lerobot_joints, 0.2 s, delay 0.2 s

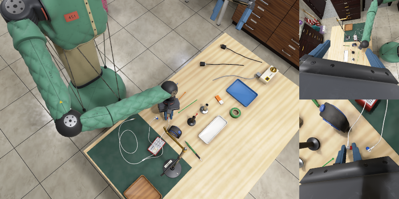R joints 75 13 -97 94 -126 88 112, 759 128 39, 33 -17 -93, -45 -89 0, 19. L joints 81 58 -40 102 112 -88 129, 743 329 645, 27 -69 -67, -92 2 -39, 110. Torso joints 727. Camera 1061 -299 1292, -33 29 -90, 61 79 4
{"right_j1.pos": 75.0, "right_j2.pos": 12.7, "right_j3.pos": -97.3, "right_j4.pos": 93.7, "right_j5.pos": -126.2, "right_j6.pos": 88.2, "right_j7.pos": 112.3, "right_grip.pos": 18, "left_j1.pos": 80.9, "left_j2.pos": 58.0, "left_j3.pos": -39.8, "left_j4.pos": 101.6, "left_j5.pos": 112.5, "left_j6.pos": -87.5, "left_j7.pos": 128.9, "left_grip.pos": 100, "t1.pos": 727.2}

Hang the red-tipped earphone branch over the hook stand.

{"right_j1.pos": 80.0, "right_j2.pos": 19.5, "right_j3.pos": -95.6, "right_j4.pos": 100.3, "right_j5.pos": -122.6, "right_j6.pos": 87.7, "right_j7.pos": 104.2, "right_grip.pos": 0, "left_j1.pos": 80.7, "left_j2.pos": 58.1, "left_j3.pos": -39.8, "left_j4.pos": 101.7, "left_j5.pos": 112.5, "left_j6.pos": -87.4, "left_j7.pos": 128.9, "left_grip.pos": 100, "t1.pos": 728.7}
